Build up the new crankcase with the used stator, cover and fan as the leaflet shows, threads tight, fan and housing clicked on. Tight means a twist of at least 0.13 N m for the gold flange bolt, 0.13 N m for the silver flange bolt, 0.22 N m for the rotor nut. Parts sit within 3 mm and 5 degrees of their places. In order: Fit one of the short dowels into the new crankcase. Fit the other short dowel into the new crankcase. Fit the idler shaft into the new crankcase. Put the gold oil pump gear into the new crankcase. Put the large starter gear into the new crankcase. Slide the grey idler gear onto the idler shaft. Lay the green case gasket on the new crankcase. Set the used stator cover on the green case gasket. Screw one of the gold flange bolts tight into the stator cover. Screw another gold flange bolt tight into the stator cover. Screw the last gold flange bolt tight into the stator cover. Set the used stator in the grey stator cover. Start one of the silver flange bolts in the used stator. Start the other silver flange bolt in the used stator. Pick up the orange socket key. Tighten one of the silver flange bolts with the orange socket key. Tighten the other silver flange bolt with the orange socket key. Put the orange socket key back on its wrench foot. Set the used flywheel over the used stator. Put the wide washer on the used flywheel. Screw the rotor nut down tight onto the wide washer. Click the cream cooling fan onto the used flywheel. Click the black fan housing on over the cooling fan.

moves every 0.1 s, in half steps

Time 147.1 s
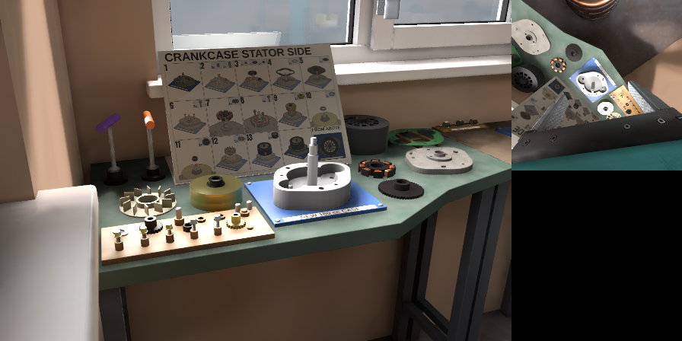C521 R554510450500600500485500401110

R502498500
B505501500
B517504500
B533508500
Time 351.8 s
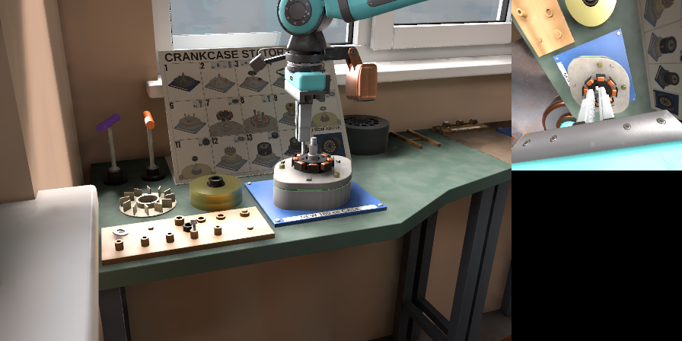C521 R523566464500600500483500599009

R501516496
R501522496
R500518498
hold
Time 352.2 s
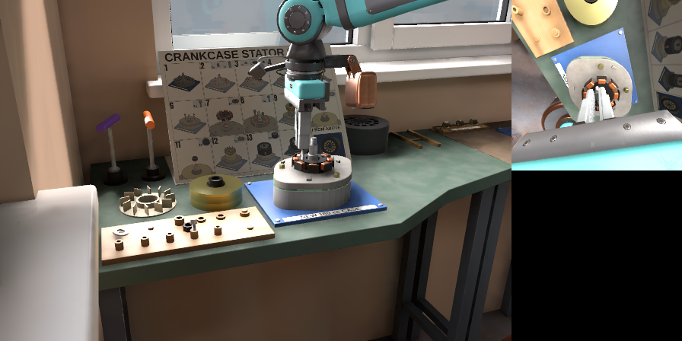C521 R522570464500600500483500599009

R502504500
hold
hold
hold
R502508498
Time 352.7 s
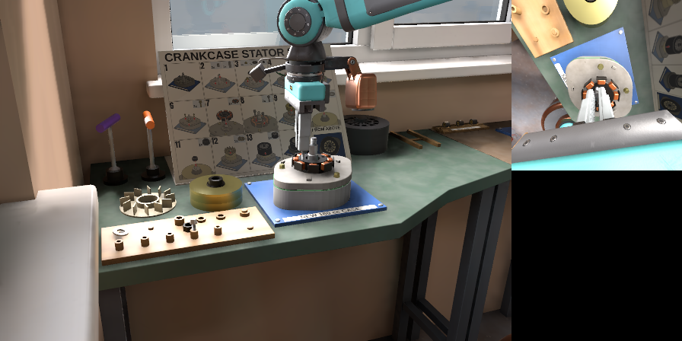C521 R523570464500600500483500599009

R502518498
R500522498
R500516500
R502510500
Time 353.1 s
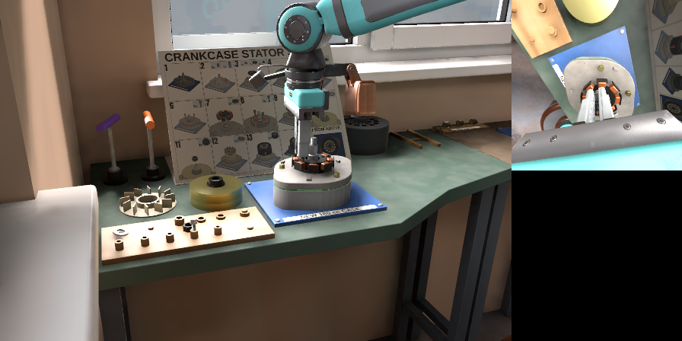C521 R522574464500600500483500599009

hold
hold
R502502498500500500510
hold
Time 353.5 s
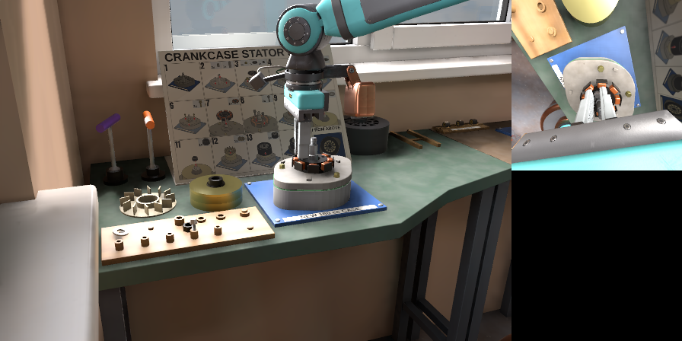C521 R522574464500600500483500599019

hold
hold
R502494500
R502482500
R499472496500498502500
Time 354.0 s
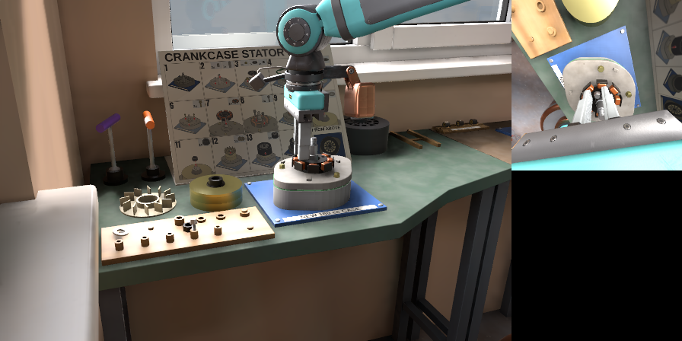C521 R522574464500600500483500599019

R485466482500492502500
R466468465500484500503
R436482441500474500500
R412496421500466500500
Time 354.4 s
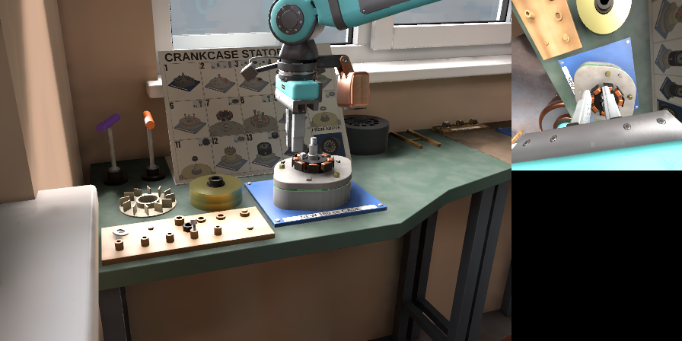C521 R517569459500600500474500597022

R398510407500462500500
R393516402500460500500
R393520402500458500500
R391522402498458502500
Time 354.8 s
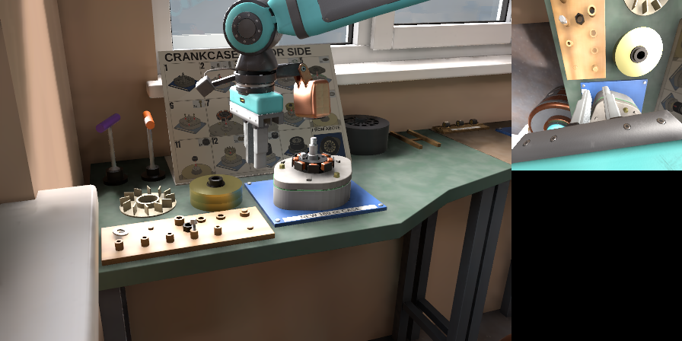C521 R498571442501600500452500588022

R393526402498458502500
R398528407498460502500
R417532422500466500500
R438534443500474500500
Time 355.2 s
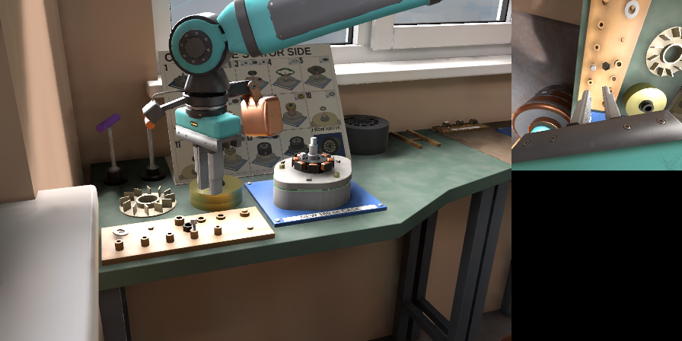C521 R480577425501600500432500573022

R466524467500484502500
R486510486
hold
R502498502498500500500
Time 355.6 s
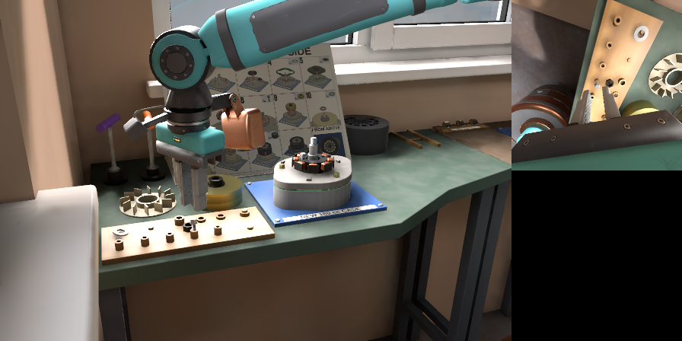C521 R475580421500600501427500568022

R502498502
hold
R502500500
R502514502
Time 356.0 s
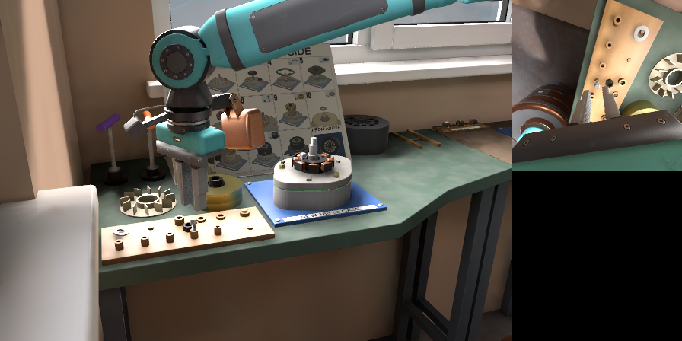C521 R475580421500600500427500568022

R501528504
R501534504
R500530502
R502518500
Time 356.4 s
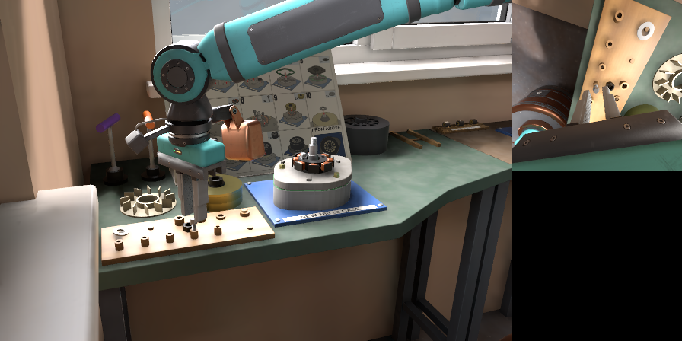C521 R475586422500600500427500568022

hold
hold
hold
R502496500500500500478
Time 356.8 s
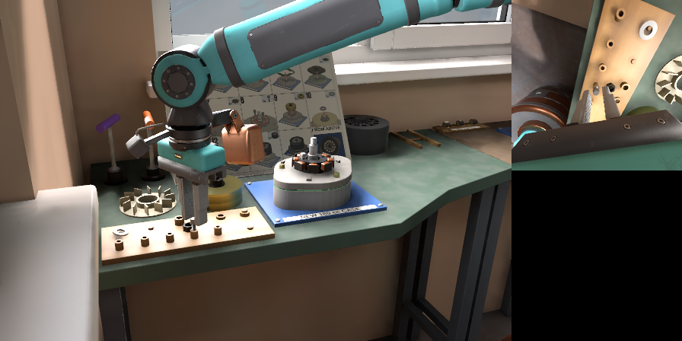C521 R475587422500600500427500568022

hold
hold
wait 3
R502478500
R504460499
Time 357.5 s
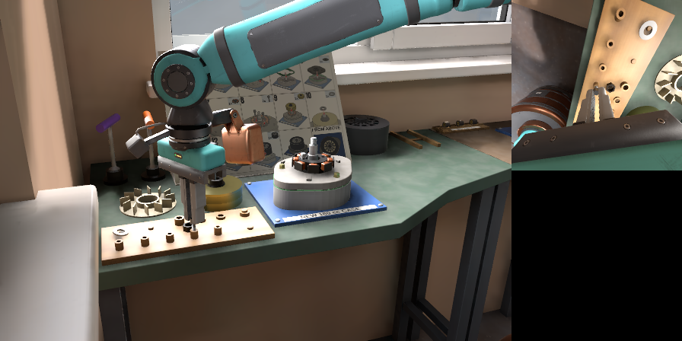C521 R475586422500600500427500568009

R516444501500504500500
R537442504500510500500
R574444508500518500500
R609450511500522500500
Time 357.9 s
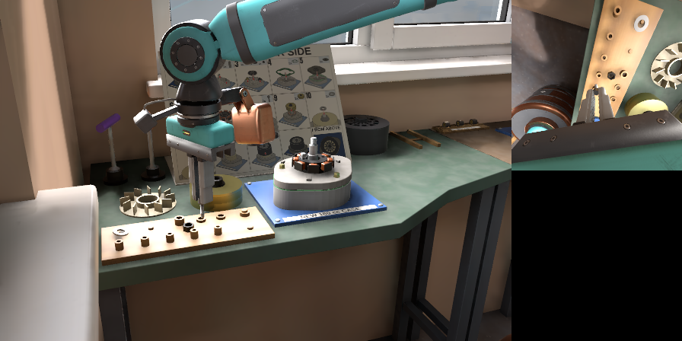C521 R481577422500600500430500572009

R632458513500526500500
R640464514500526500500
R642468516500528500500
R642470516500528498500
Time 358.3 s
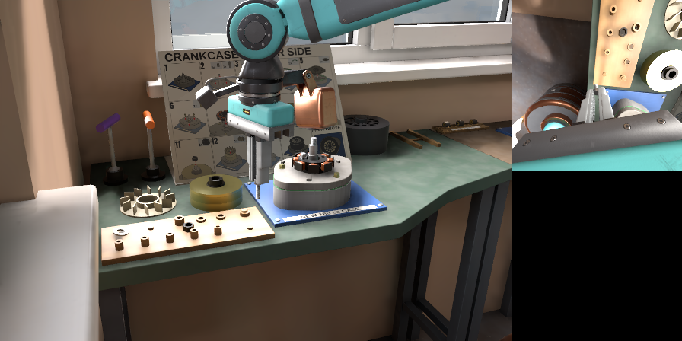C521 R505570425499600500443500582009

R638470525502528498500
R630472538502526498500
R610474555500524498500
R587476573500522500500
